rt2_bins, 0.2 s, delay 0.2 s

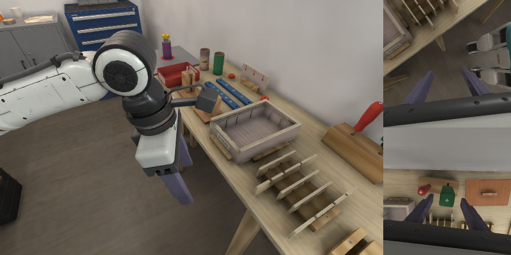R 494 -551 236, 1 -1 -100, -94 -35 0, 75. L 362 12 151, 0 -25 -97, -100 -1 1, 78. Base. Head 0 43. Camera 153 0 495, 73 0 -68, 0 -100 0

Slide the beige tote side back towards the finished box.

0 119 144 134 112 121 128 106 128 128 128 128 128 128 99 128 128 128 128 128
